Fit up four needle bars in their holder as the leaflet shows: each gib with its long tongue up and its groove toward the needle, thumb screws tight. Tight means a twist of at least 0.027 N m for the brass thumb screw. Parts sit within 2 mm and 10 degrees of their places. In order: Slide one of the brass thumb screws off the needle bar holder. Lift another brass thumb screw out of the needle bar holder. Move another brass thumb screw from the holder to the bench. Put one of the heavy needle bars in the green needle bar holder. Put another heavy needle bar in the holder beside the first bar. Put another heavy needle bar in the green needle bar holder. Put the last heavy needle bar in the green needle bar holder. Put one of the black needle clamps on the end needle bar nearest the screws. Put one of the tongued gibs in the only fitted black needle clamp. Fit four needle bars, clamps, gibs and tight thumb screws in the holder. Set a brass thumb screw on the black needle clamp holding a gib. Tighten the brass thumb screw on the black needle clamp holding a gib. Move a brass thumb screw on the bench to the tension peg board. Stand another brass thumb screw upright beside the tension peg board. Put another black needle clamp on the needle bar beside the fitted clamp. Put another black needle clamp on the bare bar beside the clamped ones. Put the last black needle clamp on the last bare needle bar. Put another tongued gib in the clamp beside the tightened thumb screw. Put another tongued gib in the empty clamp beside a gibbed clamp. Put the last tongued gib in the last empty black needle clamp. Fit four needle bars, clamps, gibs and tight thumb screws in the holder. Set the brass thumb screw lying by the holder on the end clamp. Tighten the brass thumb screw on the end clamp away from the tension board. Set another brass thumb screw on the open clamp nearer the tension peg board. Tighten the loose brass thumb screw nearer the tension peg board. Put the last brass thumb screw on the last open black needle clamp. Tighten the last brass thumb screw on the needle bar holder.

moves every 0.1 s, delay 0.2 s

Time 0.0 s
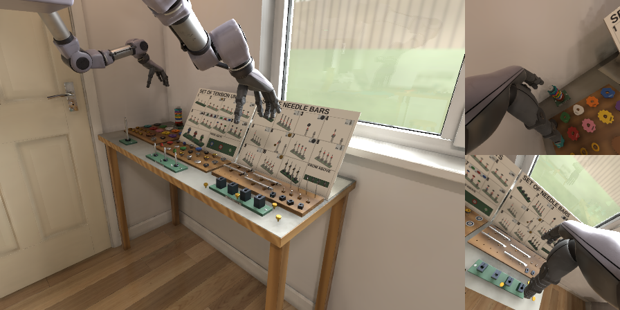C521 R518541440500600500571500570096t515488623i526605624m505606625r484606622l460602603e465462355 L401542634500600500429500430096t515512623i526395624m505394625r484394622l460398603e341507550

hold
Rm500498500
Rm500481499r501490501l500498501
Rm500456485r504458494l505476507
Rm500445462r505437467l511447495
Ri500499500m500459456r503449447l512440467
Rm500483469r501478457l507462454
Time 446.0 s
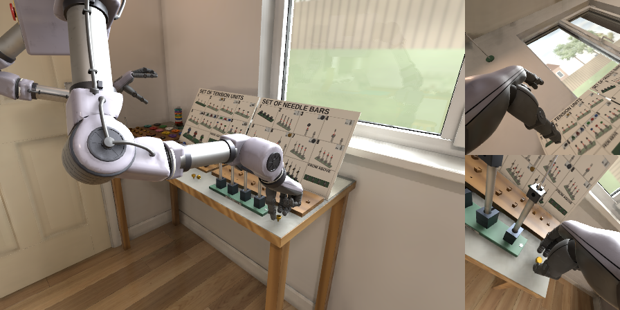C521 R536602410500600500571500571022t515528625i522566625m505565625r489540566l473538559e451537353 L419534532584537541461592497096t515512623i526395624m505394625r484394622l460398603e306516470

hold
hold
hold
Rt500505499i500498500m500497500
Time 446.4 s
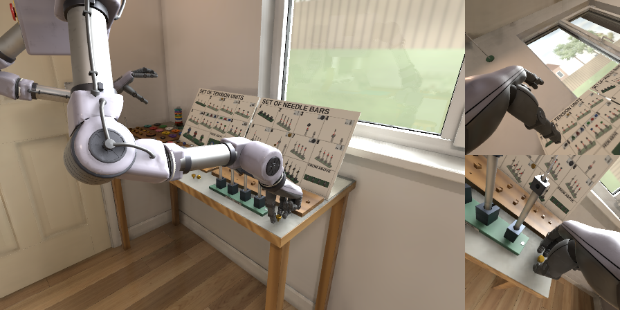C521 R536604410500600500571500571022t515528625i522566625m505565625r489540566l473538559e451538354 L419534532584537541461592497096t515512623i526395624m505394625r484394622l460398603e306516470

Rt500507499i500496500m500496500
Rm500496500
Rt500504500i500496500m500496500
Ri500496500m500496500
Rt500499500i500501500m500499500
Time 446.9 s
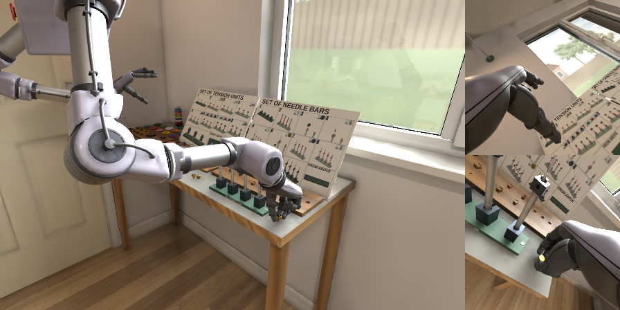C521 R536604410500600500571500571012t515534624i522562625m505561625r489540566l473538559e451538354 L419534532584537541461592497096t515512623i526395624m505394625r484394622l460398603e306516470

Rt500504498i500500499m500499499r500500499l500500499
Rt500505498r500500497l500500497
Rt500503499i500499500
Rm500498499r500500497
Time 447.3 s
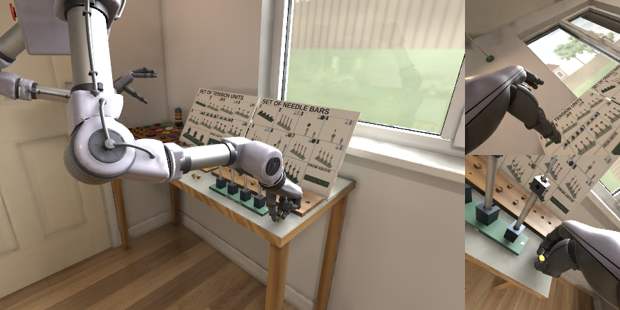C521 R536604410500600500571500571010t515535624i522561624m505560625r489540566l473538559e451538354 L419534532584537541461592497096t515512623i526395624m505394625r484394622l460398603e306516470

Rt500503500i500498500m500497499r500500497l500500498
Rt500504499l500500498
Rt501505499m500497499r500500497l500500498
R500499500t501506498i500498499m500496499l500501498
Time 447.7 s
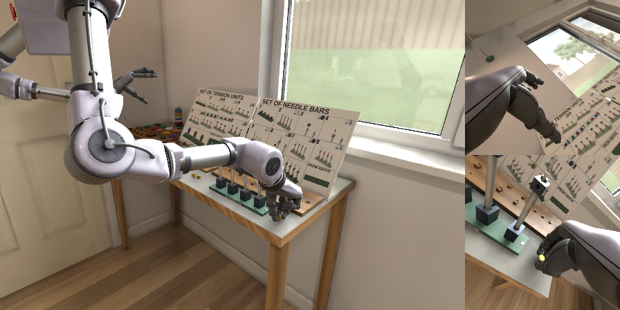C521 R536604410500600500571500571009t515536624i522560625m505560625r489540562l473538556e451538354 L419534532584537541461592497096t515512623i526395624m505394625r484394622l460398603e306516470

R500497500i500497499r500501497l500501498
R502493499500499498500l500501498
R505489497499498495500t500505499r500501498
R509485493497495489500i500498500r500501499l500501499
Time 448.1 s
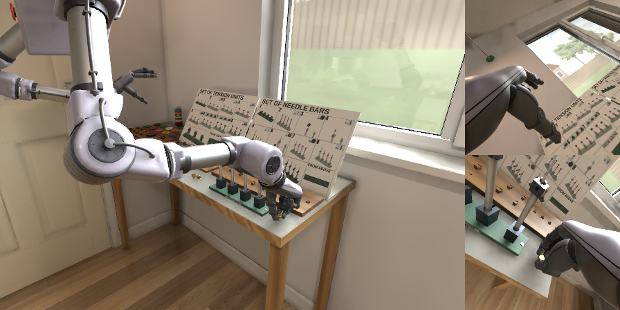C521 R536603410500600500571500571008t516537623i522560624m505560625r488541558l473538553e451538354 L419534532584537541461592497096t515512623i526395624m505394625r484394622l460398603e306516470

R514481490495490482500r500501499
R517479489493487476500
R519478488491484472500
R516478490490482471500t500507498i500497499m500496498r500501499l500501499
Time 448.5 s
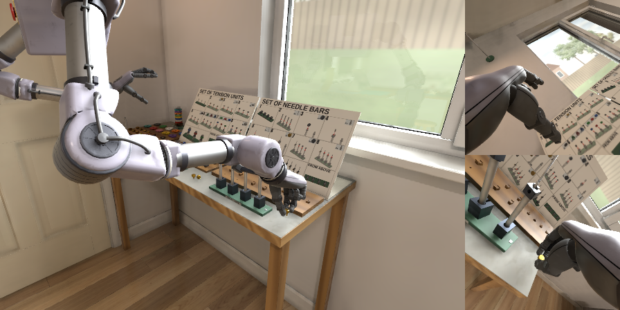C521 R542596407520598495562491578008t516536624i522560625m505560625r488542557l472539552e450535349 L419534532584537541461592497096t515512623i526395624m505394625r484394622l460398603e306516470

R513478492490480471500t500508497i500496499
R508479495490479471500t500509497m500495498
R503481497490479471500
R496483501490478471500i500496498m500494498
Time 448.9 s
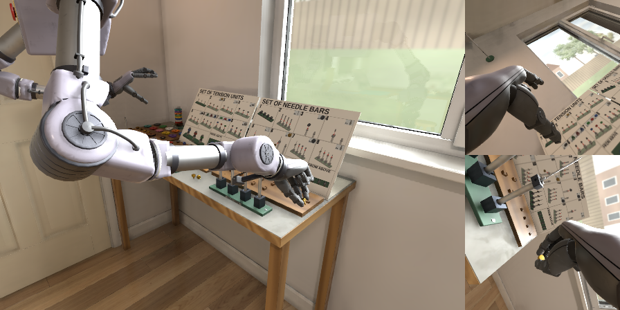C521 R549586403559581493534484593007t515537624i522559625m505560625r488543556l472540551e448530342 L419534532584537541461592497096t515512623i526395624m505394625r484394622l460398603e306516470

R490483505489475471500
R484485508489473472500
R477487509490472473500
R470492511491471475500
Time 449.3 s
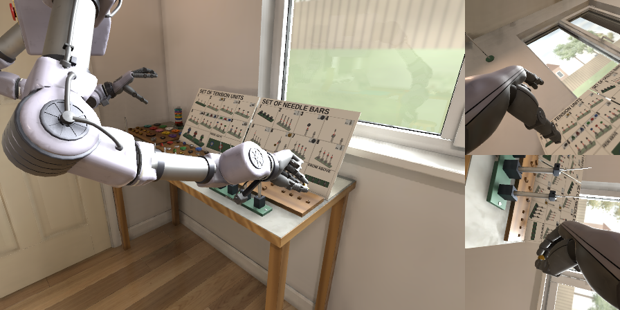C521 R548577404587549507495494600007t515537624i522559624m505559625r488543556l472540551e445526337 L419534532584537541461592497096t515512623i526395624m505394625r484394622l460398603e306516470

R463496511492470476500
R458501510492469477500
R456506507493471479500
R457510506493473480500
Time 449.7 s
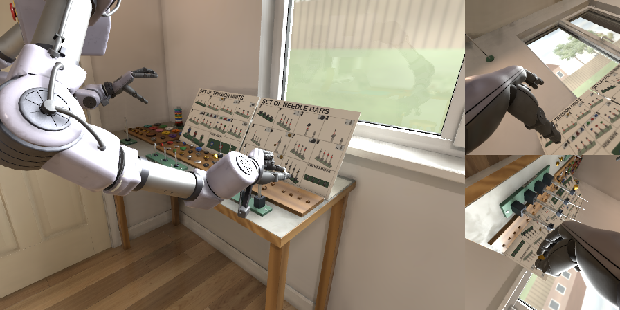C521 R535572410589520540457516589007t515537624i522559624m505559625r488543556l472540551e442522333 L419534532584537541461592497096t515512623i526395624m505394625r484394622l460398603e306516470

R464511505489478480500
R475510504483483479500
R488507504476490475500
R498504505472495472500
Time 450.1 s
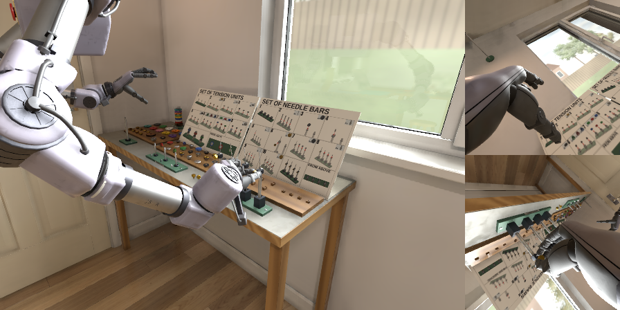C521 R518576414574504568438544565007t515537624i522559624m505559625r488543556l472540551e439520331 L419534532584537541461592497096t515512623i526395624m505394625r484394622l460398603e307516470

R503502506472498473500
R505500505475499476500
R505498503482500482500
R503498502488500487500
